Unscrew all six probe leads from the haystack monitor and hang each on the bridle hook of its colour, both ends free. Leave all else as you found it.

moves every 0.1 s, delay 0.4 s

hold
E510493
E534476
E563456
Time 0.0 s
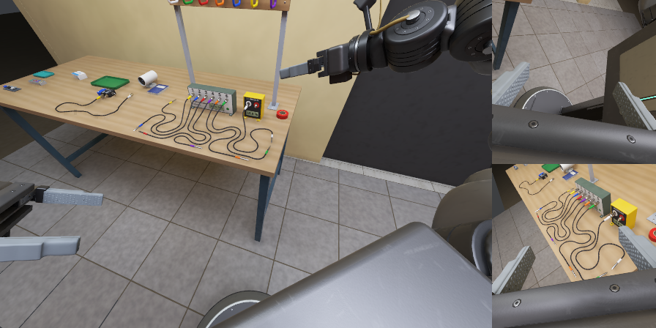C547 R531544372434542562571509570110e631543321 L442566284586548520542458420110e346571235 E478547

E581444
E578446
E553463
hold
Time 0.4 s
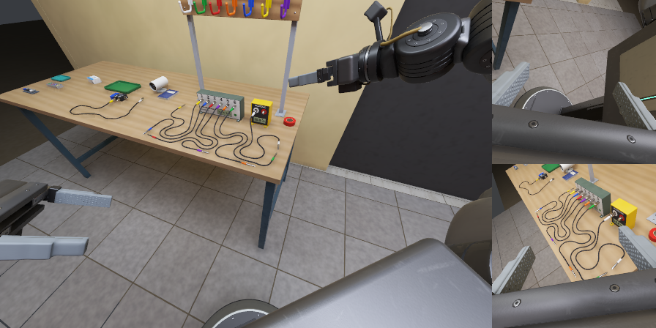C545 R537545370436542564574509567110e634543315 L444566287586548516539458418110e346572241 E480545

hold
hold
hold
hold
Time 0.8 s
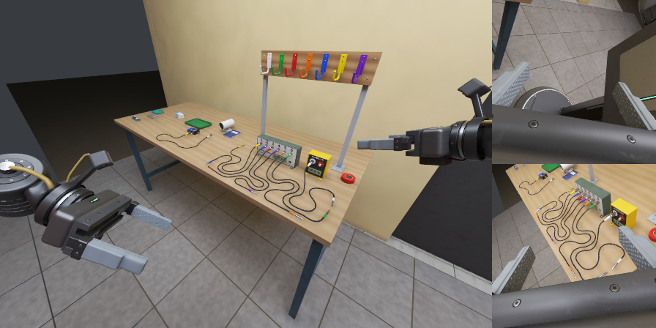C532 R579549349460542581591509540110e654548266 L464571300587548487510458410110e357576287 E499532

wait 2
R500498500 L500498500
R500493500e500494500 L500494500e500494500
R500488500e500488500 L500488500e500488500
R500483500e500482499 L500483500e500482499
R500480499e500479499 L500479499e500479499
R500475499e500476500 L500475499e500476500
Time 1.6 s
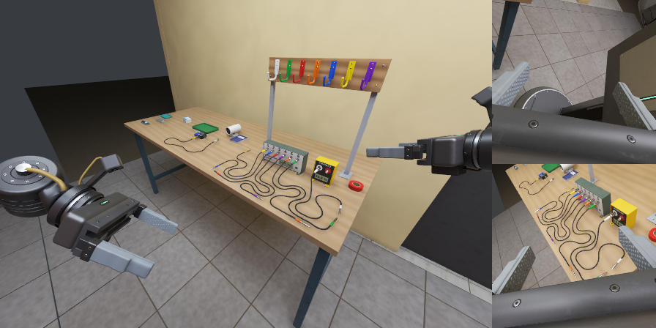C531 R582549347462542582592509538110e654548262 L466571300587548486509458410110e358576290 E500531

R500471500e499474502 L500471500e501474502
R500472500e499475502 L500472500e501474502
R500473500e499475501 L500473500e500475501
R500479500e500479500 L500479500e500479500
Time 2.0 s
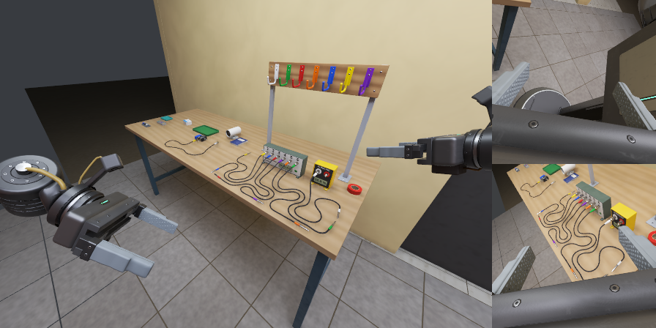C531 R582549347462542582592509538110e654548262 L466571300587548486509458410110e358576290 E500531

R500479500e500480500 L500480500e500480500
R500480500e500480501 L500480500e500480500
R500479500e500479500 L500480500e500479499
R500478500e500477500 L500478500e500478499
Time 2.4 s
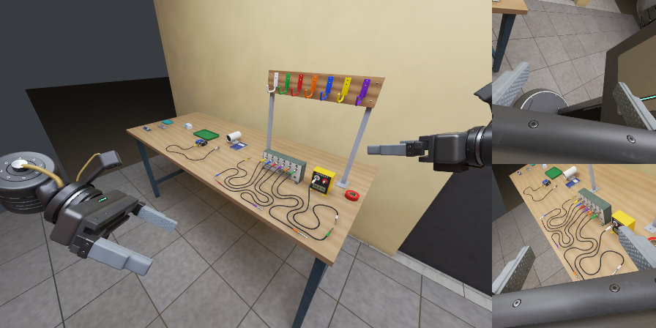C531 R582547347462542582592509538110e654547263 L466569300587548486508458410110e359575291 E500531

R500476500e500476499 L500476500e500476500
R500477500e500477500 L500476500e500477500
R500476500e500477500 L500476500e500476500
R500477500e500477500 L500477500e500477500
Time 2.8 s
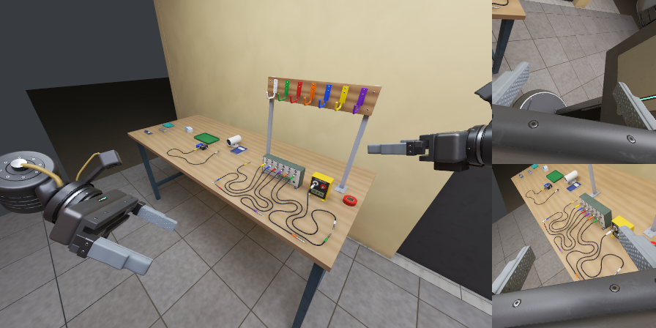C531 R582547347462542582592509538110e654547263 L466569300587548486509458410110e359575291 E500531

R500478500e500477499 L500478500e500478499
R500478499e500477499 L500478500e500478499
R500475499e500475500 L500475500e500475500
R500474500e500475500 L500475499e500475500
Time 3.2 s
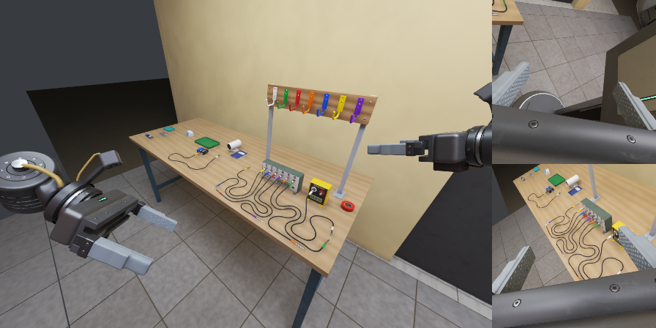C531 R582547347462542582592509538110e654547263 L466569300587548486509458410110e359575291 E500531

R500475500e500476500 L500475499e500476500
R500477500e500477500 L500477500e500477500
R500477500e500477500 L500477500e500477500
R500476500e500477500 L500477500e500477500
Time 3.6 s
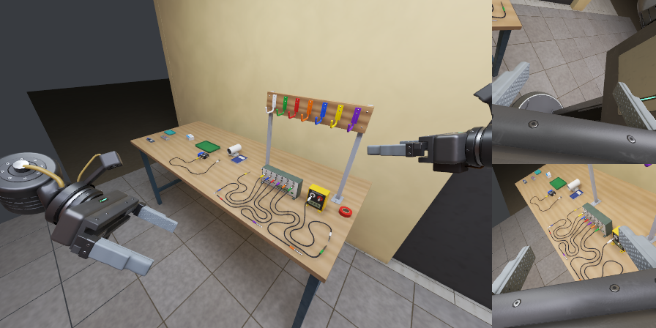C531 R582548347462542582592509538110e654547263 L466570300587548486509458410110e359576291 E500531

R500477500e500478500 L500477500e500478500
R500479500e500479500 L500479500e500479499
R500479500e500478500 L500478500e500478499
R500479500e501477499 L500479500e499478498
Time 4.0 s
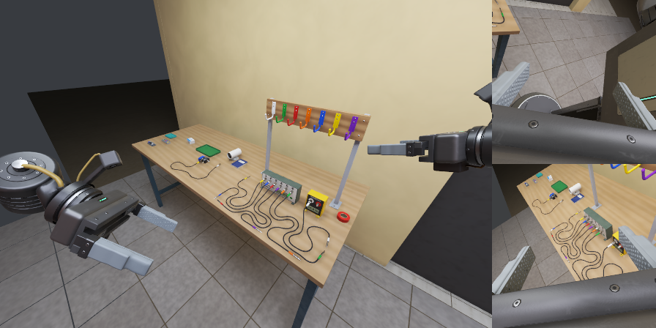C531 R582548347462542582592509538110e654547263 L466569300587548486509458410110e359575291 E500531

R500482499e501478497 L500482500e499479497
R500486499e501483498 L500487499e499483499
R500491500e501490498 L500491499
hold
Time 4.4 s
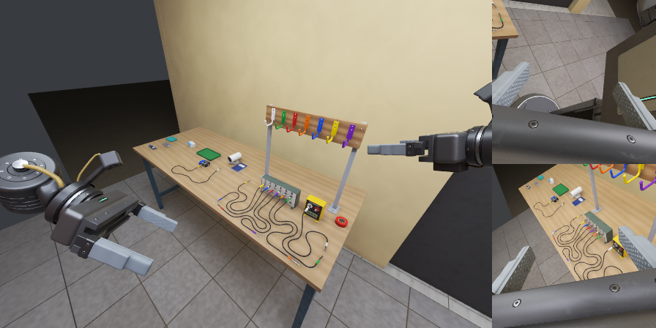C531 R582548347462542582592509538110e654548263 L466570300587548486509458410110e359576291 E500531

hold
hold
hold
hold
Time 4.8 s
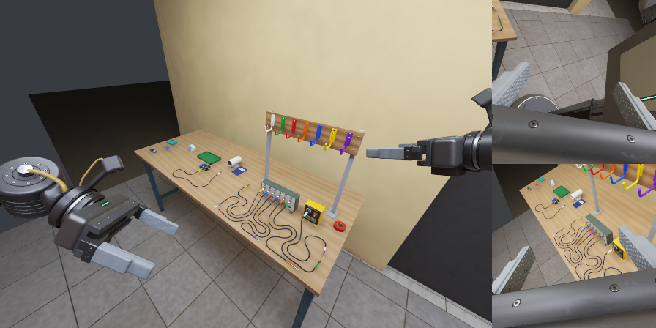C531 R582549347462542582592509538110e654548262 L466571300587548486509458410110e358576290 E500531

B500500501
B503500507
B508500519
L499500502 B513500532
R497501504 B518501544
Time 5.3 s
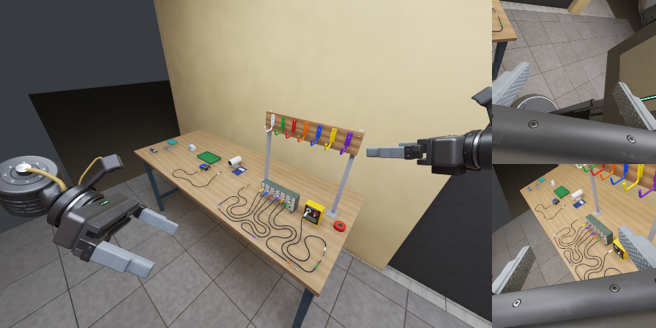C531 R582549347462542582592509538110e654548262 L466571300587548486509458410110e358576290 E500531

L497501503 B523501554
B527501562
R498500501 B529502568
L499499499 B531502577
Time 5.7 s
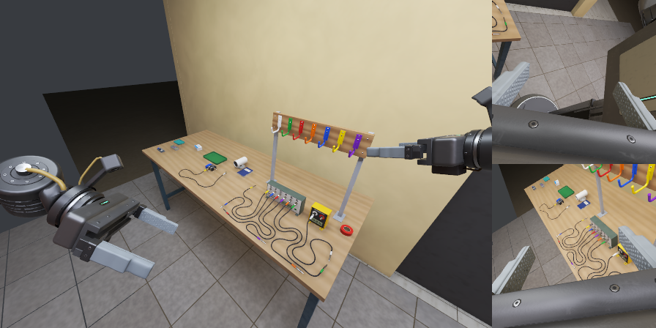C531 R582549347462542582592509538110e654548263 L466571300587548486509458410110e358576291 E500531

R498499500 B532502578
B533502577
B533503578
B531502575
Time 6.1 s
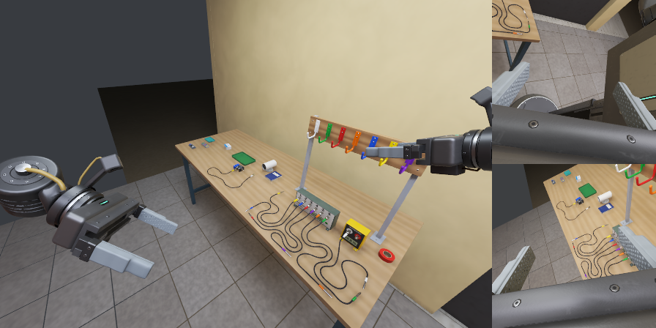C531 R581549347462542582592509538110e654548263 L465571300587548486509458410110e358576290 E500531

B528502566
B526502561
B522501552
R501499498 B517501539
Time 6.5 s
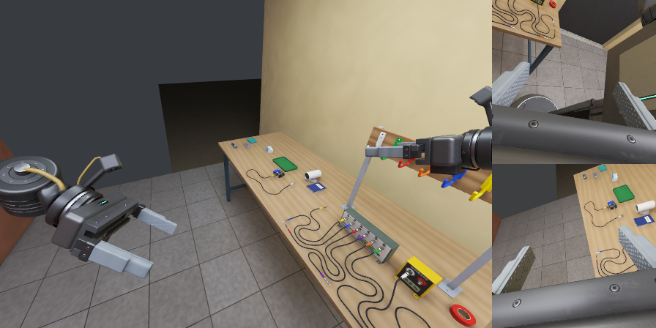C531 R581549347462542582592509538110e654548263 L465571300587548486509458410110e358576290 E500531

B512501528
L502499498 B507501517
R503499496 L503499498 B505500505
B509500497
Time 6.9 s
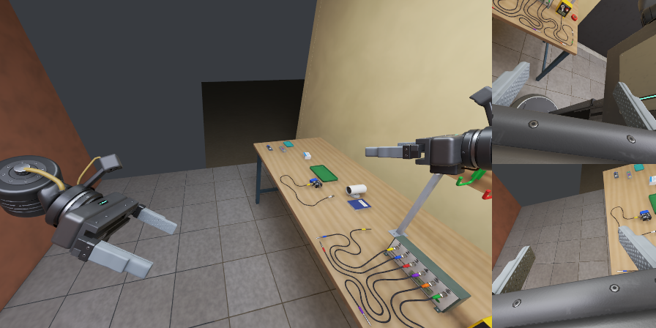C531 R581549347462542582592509538110e654548263 L465571300587548486509458410110e358576289 E500531

B519500493
L500501503 B530500490
L499502507 B540500486
B549499482
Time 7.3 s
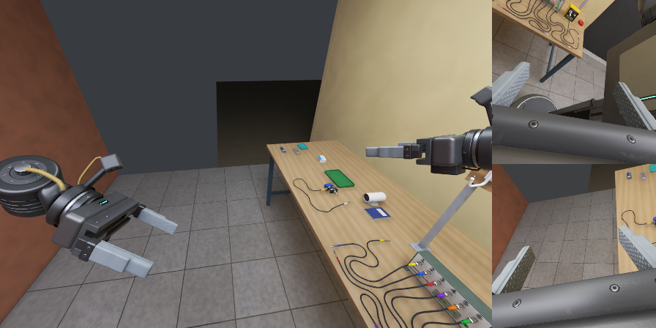C531 R582549347462542582592509538110e654548262 L466571300587548486508458410110e358576290 E500531

B557499480
B562499480
B566499479
B568499477
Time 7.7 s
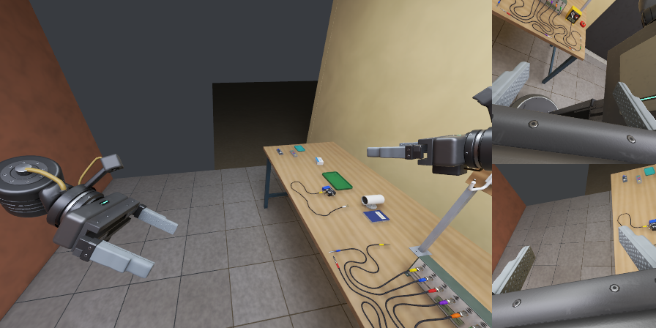C531 R582549347462542582592509538110e654548263 L466571300587548486509458410110e358576291 E500531

B570499478
B567499479
B564499479
B559499481
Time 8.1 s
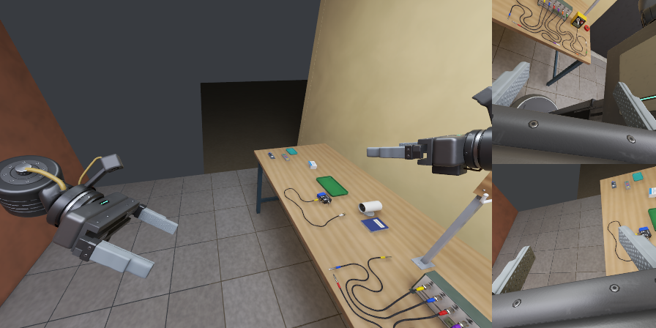C531 R582549347462542582592509538110e654548262 L466571300587548486509458410110e358576290 E500531

B552499484
R500499498 B543499486
B534499490
B523500494
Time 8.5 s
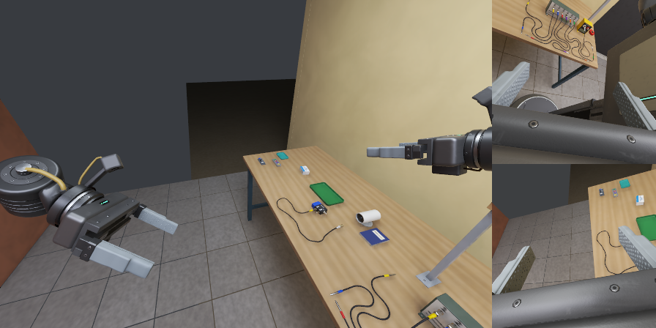C531 R582549347462542582592509538110e655548261 L466571300587548486508457410110e358576289 E500531

B512500498
B503500497
B499500492
B499500484
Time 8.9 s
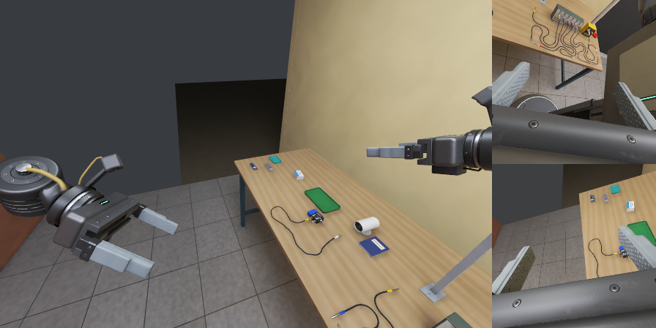C531 R582549347462542582592509538110e654548262 L466571300587548486508457410110e358576291 E500531

B500500475
R502501502 B501500467
B501500458
L501500500 B501500450
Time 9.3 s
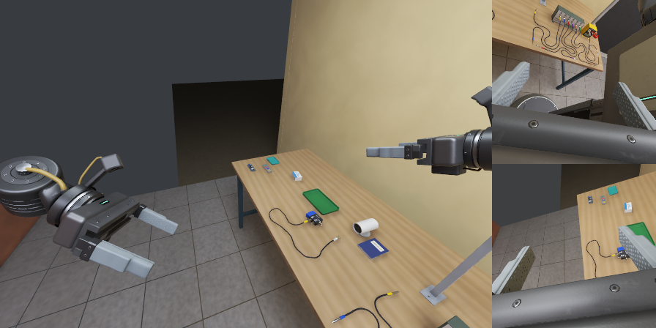C531 R582549347462542582592509538110e655548262 L466571300587548486508458410110e358576290 E500531

B501500444
R501499497 B501500438
R501500499 L501500500 B501500432
L501500501 B501500427
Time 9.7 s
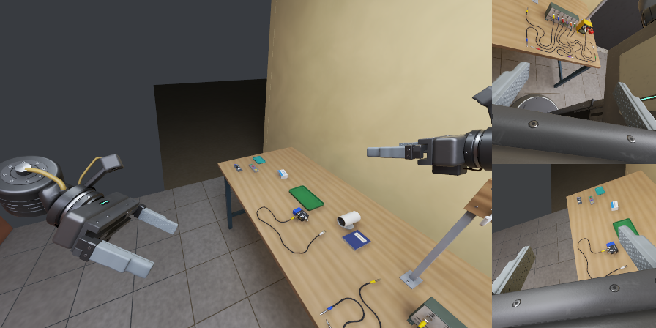C531 R582549347462542582592509538110e655548261 L466571300587548486509458410110e358576289 E500531

B501500423
R501500499 B501500420
B501500418
B502500416
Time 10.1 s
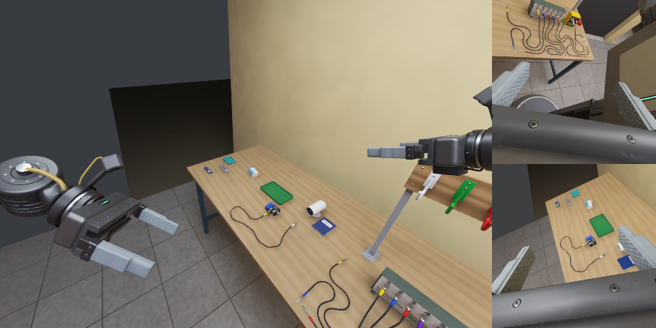C531 R582549347462542582592509538110e654548262 L466571300587548486509458410110e358576290 E500531

B502500416
B501500416
B501500417
B501500420
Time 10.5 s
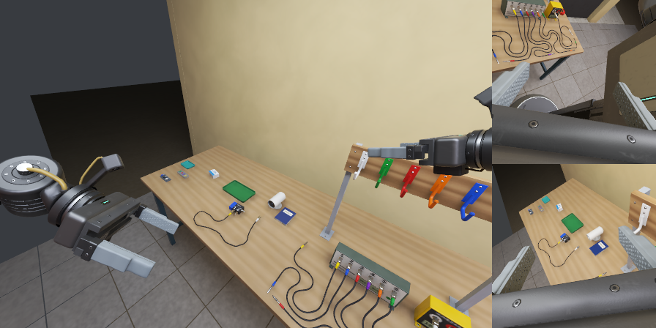C531 R582549346462542582592509538110e655548261 L466571300587548486508458410110e358576290 E500531

B502500423
B501500424
B501500429
B501500436
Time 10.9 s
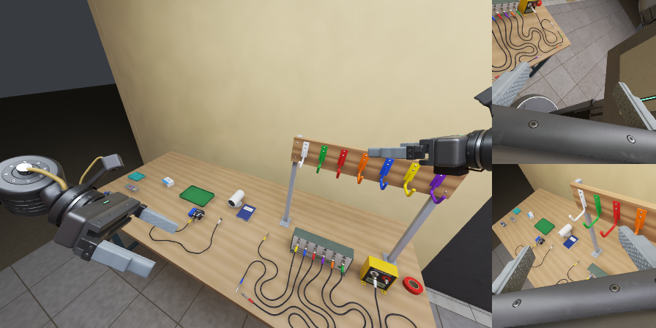C531 R582549346462542582592509538110e655548261 L466571300587548486508458410110e359576290 E500531

B501500443
R498500500 B501500449
B501500455
B501500462
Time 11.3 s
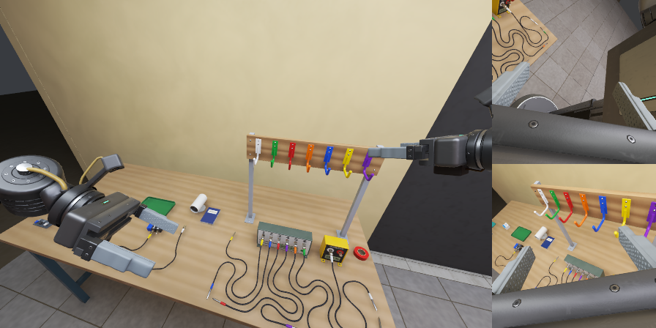C531 R582549346462542582592509538110e654548261 L466571300587548486508458410110e358576290 E500531

L499500500 B501500472
R499499501 B501500480
B500500488
R498499501
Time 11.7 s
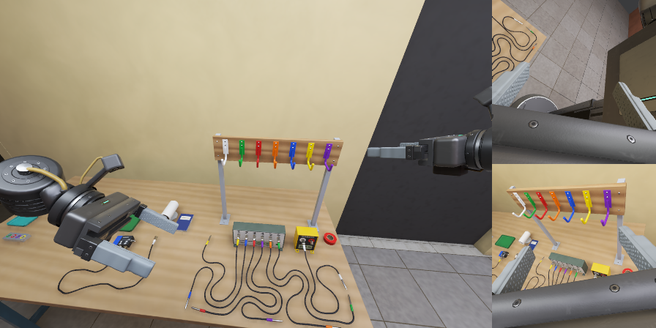C531 R582549347462542582592509538110e654548262 L466571300587548486509458410110e358576290 E500531

hold
hold
hold
L500500500
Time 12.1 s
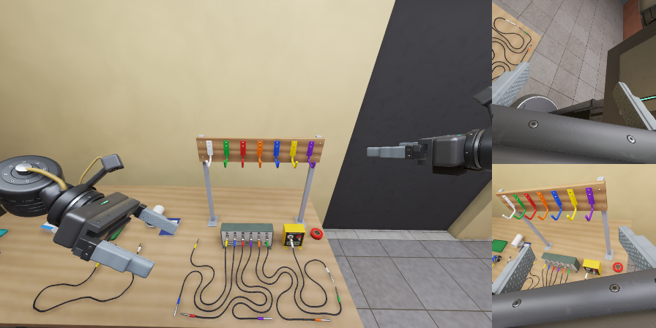C531 R582549347462542582592509538110e654548262 L466571300587548486509458410110e358576290 E500531

hold
hold
R502512509499500499460 L512516512500498501460
R505524519498500498460 L523532525500495502460
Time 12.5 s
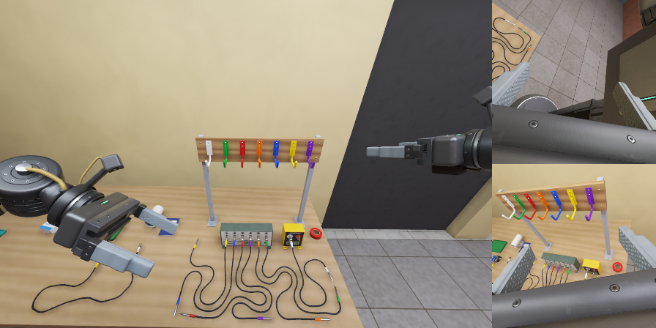C531 R582549347462542582592509538110e654548262 L466571300587548486509458410110e358576290 E500531

R508534526497501498460 L532542534500494503460
R509536527497501498460 L533544536500493503460
R508536523497501498460 L532543534500492504460
R506535518497501498460 L530543532500490504460
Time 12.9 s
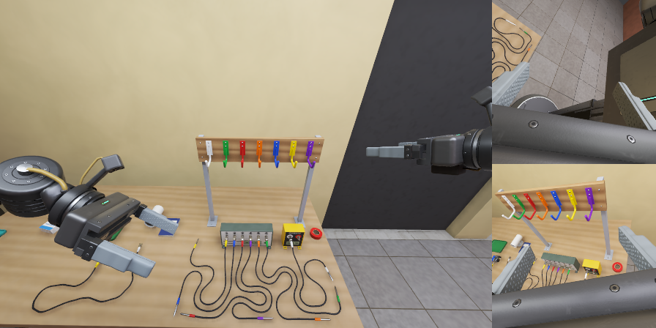C531 R582549347462542582592509538110e654548263 L466571300587548486509458410110e359577291 E500531

R505535515497501498466 L529542532500489504461
R505537514497500498500 L530544533500489505500
R506539514496500497500 L531544535500488506500
R506540513496501497500 L531544536500487506500
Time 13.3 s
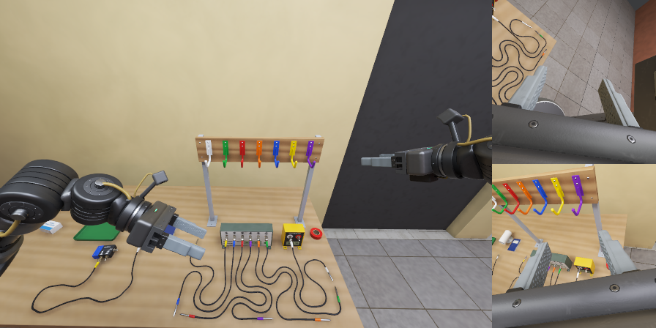C531 R585564357464547580593508537056e653553265 L479589314586551493519458411061e371587300 E500531

R504540509497501497500 L530543535501486506500
R502540504497501498500 L529543534501485507500
R501540500497501498500e500510500 L528542534501483508500
R501541498496501497500e500508501 L528541534500481508500
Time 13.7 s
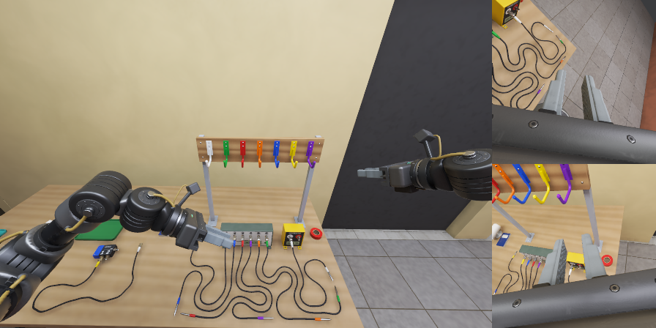C531 R587578364466552578593506536022e653558268 L492606327582557505533459415022e385596308 E500531

R501542496496501497500 L526540533500480508500
R501542493496500497500 L524538530500480509500
R500541489496500498500 L521535527500480509500
R499538485497501498500 L518531525501480509500
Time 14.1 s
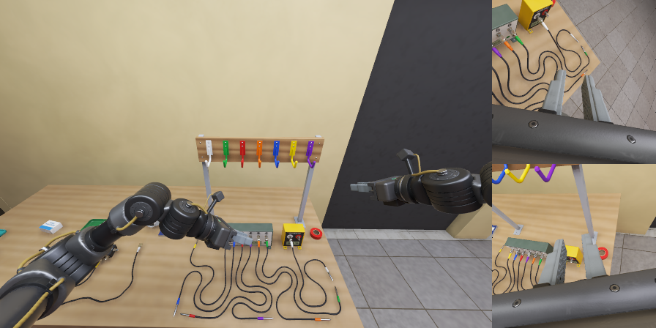C531 R588594366469557576594505535022e653562269 L503622341575563520552463423022e399604312 E500531

R498536482497501498500 L516528523501480509500
R498537479497501497500 L515526522500479509500
R498536478497500497500 L514524521500480508500
R498535477497500498500 L512523519500480508500
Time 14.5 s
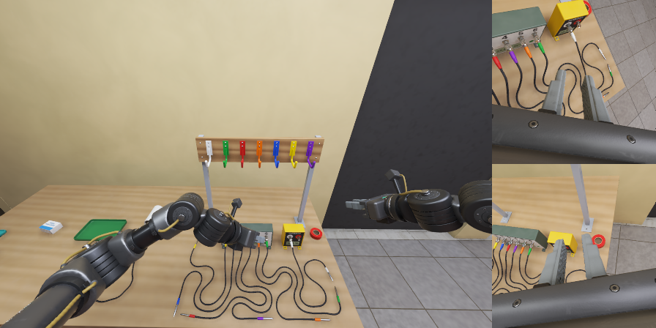C531 R588611364471562573594503534022e652567268 L513638352560571537574470440022e415609314 E500531

R497533475497501498500 L511522517501480509500
R497532473497501498500 L510520516501480509500
R496530472497500498500 L509518515500480509500
R496528473497500498500 L507517514500481508500
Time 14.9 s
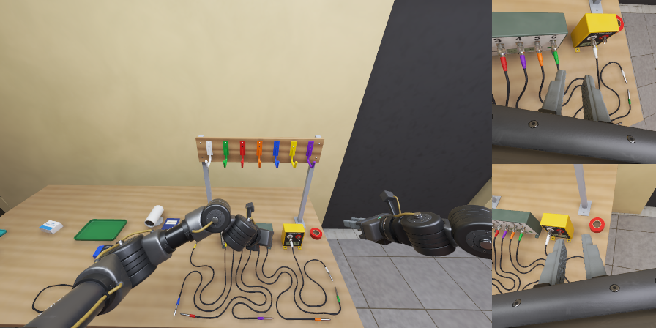C531 R588625356474566571594501533022e653571266 L519648361540577550590479461022e431609316 E500531

R497518482 L505510509500487506500
R499508492 L501504504
hold
hold
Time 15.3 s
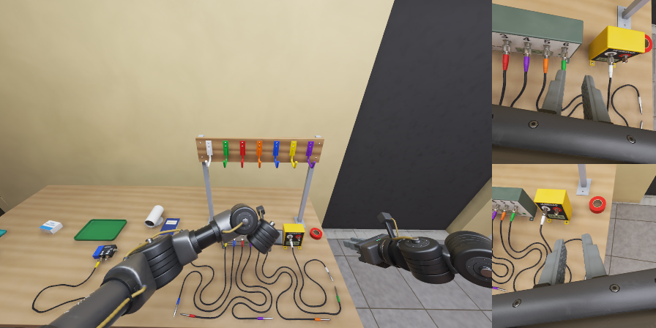C531 R587638346477569568595500532022e654575263 L524656367517580557598490486022e448608316 E500531

hold
hold
hold
L502500500
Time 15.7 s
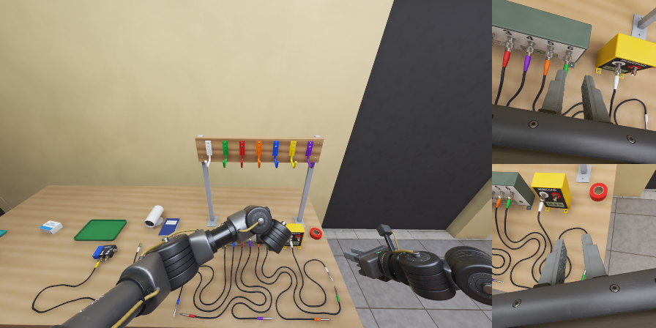C531 R586643342478571567595500532022e653576261 L525659370506581558600495497022e456607315 E500531

hold
hold
hold
hold
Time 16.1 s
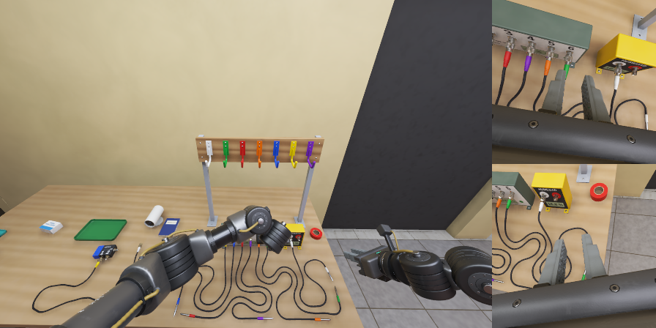C531 R586643342478571567595500532022e654576261 L525659370506581558600495497022e456607315 E500531

L498516505500500505500
L496532511500499509500
L496540516500499509500
L496538518501500507500
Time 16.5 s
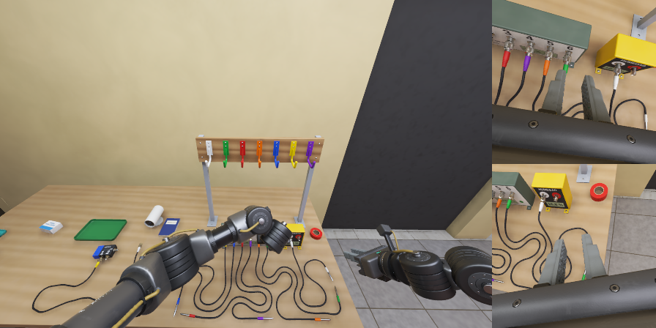C531 R586643342478571567595500532022e654576261 L525659370506581559600495497022e457607315 E500531

L497531517
L498523514
L498518513
L499516512
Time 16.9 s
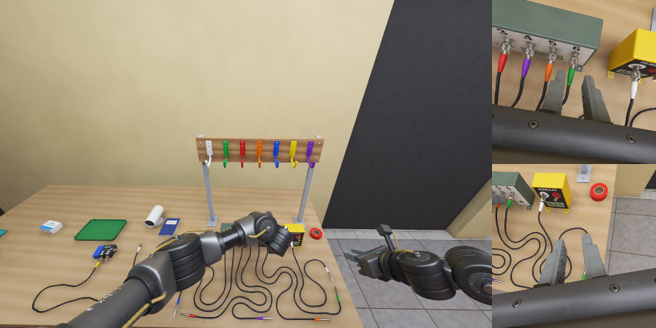C531 R586643342478571567595500532022e654576261 L524671374497581558600505498022e461605314 E500531

L499510508
L500504504
hold
hold
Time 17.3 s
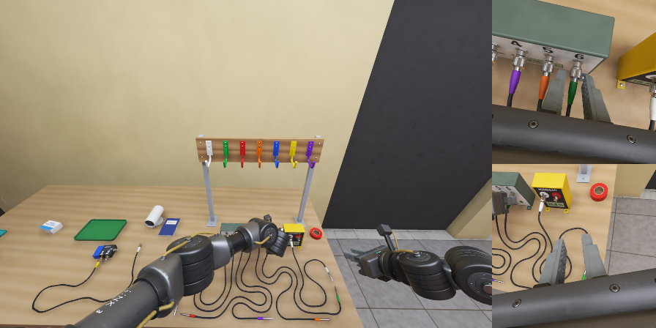C531 R586643342478571567595500532022e654576261 L523680380495581559600507498022e468604312 E500531

hold
L500500500500500500478
L500500500
hold
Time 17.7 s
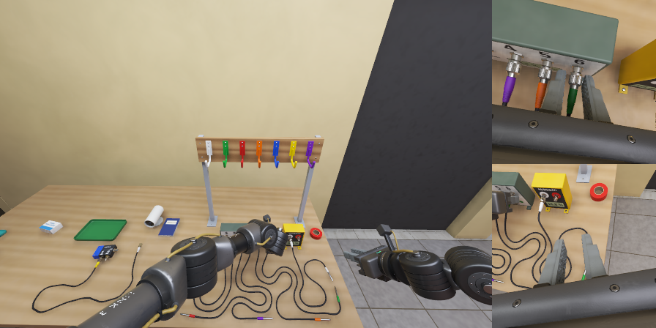C531 R586643342478571567595500532022e654576261 L523682382496581559600507498022e470604311 E500531

hold
hold
hold
hold
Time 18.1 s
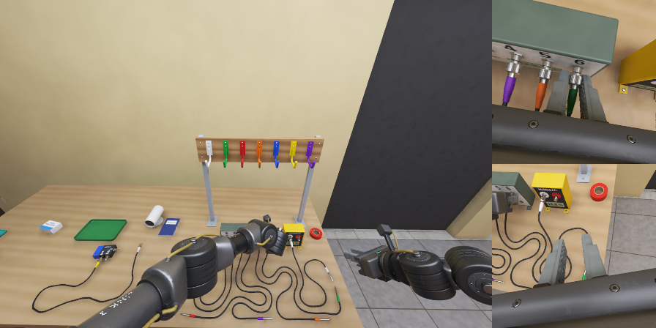C531 R586643342478571567595500532022e654576261 L523682382496581559600507498014e470604311 E500531

hold
hold
hold
L498499499
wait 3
L498500499500500492500
L499500499500500485500
L500500499499500480500
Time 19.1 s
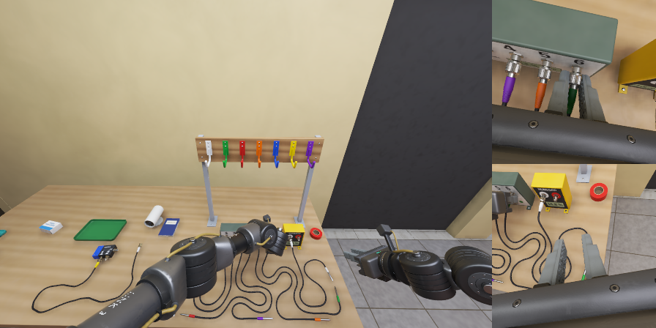C531 R586643342478571567595500532022e654576261 L523682381496581559600507497014e470604311 E500531

L500500499499499479500
L499499499499499479500
L499499499500499480510
L498499499500499487504
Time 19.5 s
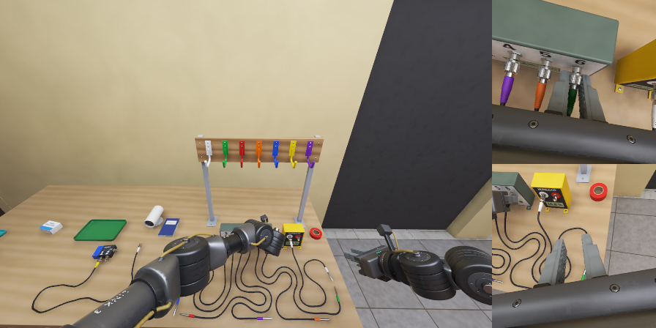C531 R586643342477571567595500532022e653576261 L523682382503581559600498497014e463606313 E500531

hold
hold
hold
hold
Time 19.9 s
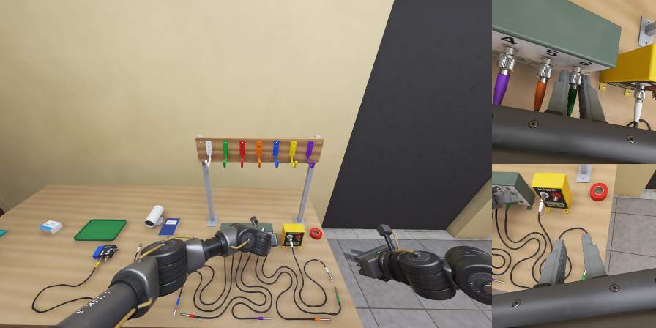C531 R586643342477571567595500532022e654576261 L524682382526577558595470497014e449611314 E500531

L499500500500500501500
L498497500500500506500
L497494500500500512500
L500492501500500513500
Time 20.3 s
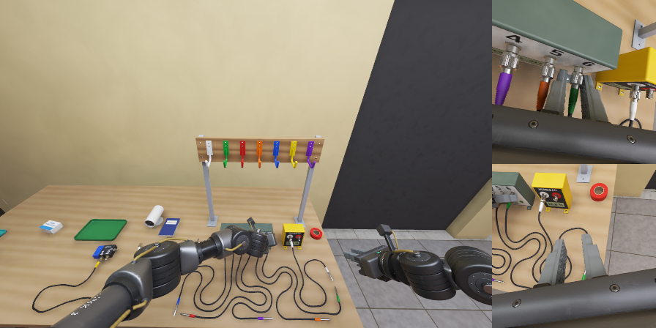C531 R586643342478571567595500532022e654576261 L524682382529576558594466498018e447612314 E500531

L504493501500500511500
L507503500500500506500
L506515500
L507522500
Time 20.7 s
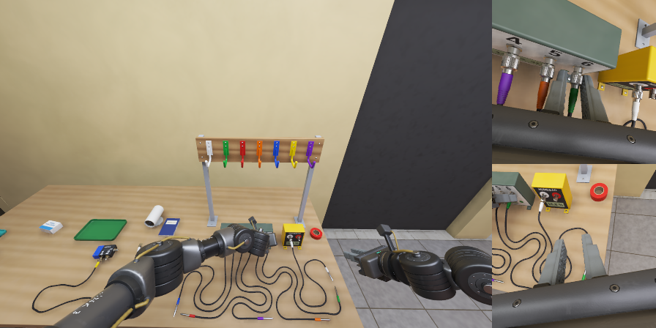C531 R586643342478571567595500532022e654576261 L524681381523578558596473498019e449610314 E500531

L505523499
L499516499
R501500500 L491507499
L487494500
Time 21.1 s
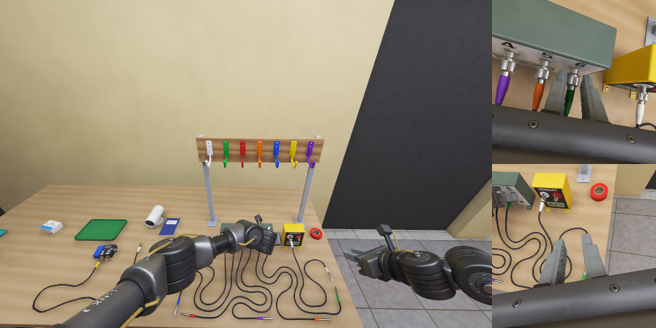C531 R586643342478571567595500532022e654576261 L525682382515580559599483498019e457608314 E500531

L490484500
L491478501
L492475504
R497499500 L497482503
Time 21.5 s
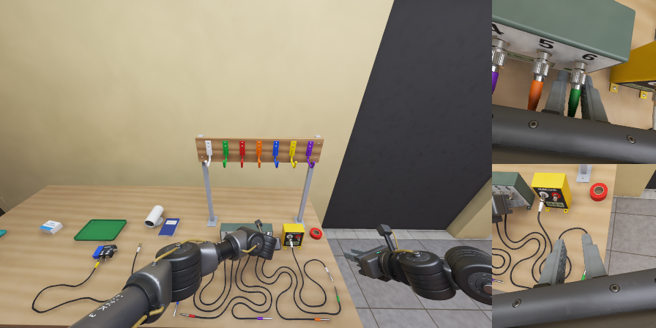C531 R586643342477571567595500532022e653576261 L524688382515580559598483498018e459610312 E500531

L505493502
R498500501 L508505501
R501500500 L509515500
L507521499
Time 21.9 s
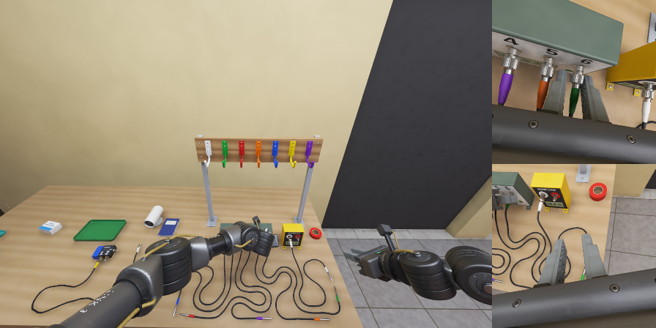C531 R586643342477571567595500532022e653576261 L522681382516580558598482497020e452608315 E500531

L505520499
R500500499 L498515499
L491507499
L488495500
